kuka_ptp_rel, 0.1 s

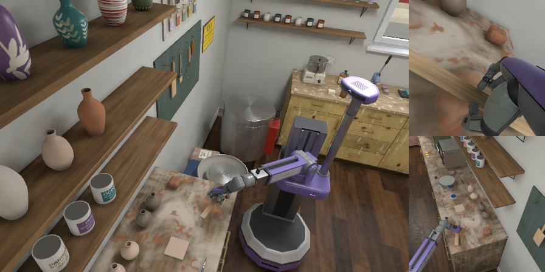R joints 44 97 67 -28 -73 68, 457 -496 935, 17 -3 -98, -28 -96 -2, 7, tips 18 27 105, 18 67 105, 7 32 70, -8 29 64, -17 31 57. Torso joints 566. Camera 1515 -325 2318, -75 -19 -63, -29 96 6

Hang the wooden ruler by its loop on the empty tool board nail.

PTP_REL {A1 0.57, A2 0.51, A3 -3.8, A4 -0.07, A5 0.64, A6 0.27}
GRIP(0.0)
